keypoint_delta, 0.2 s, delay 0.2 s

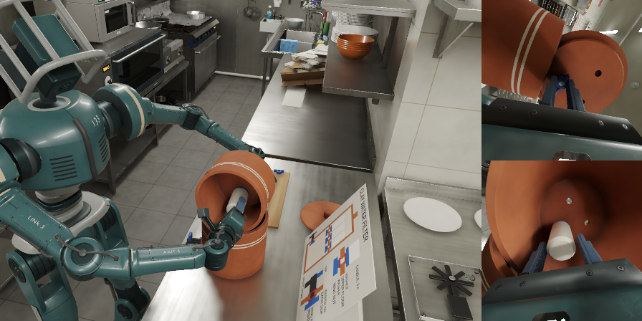R 13 699 904, 22 5 97, 56 -82 -8, 58. L 40 708 1028, -22 -5 -97, 20 -98 0, 19. Base. Camera 919, 2 51 86, 100 -4 0

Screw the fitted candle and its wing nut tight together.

R500501499531473495469526506 L500501500496516500504478500 B500500500
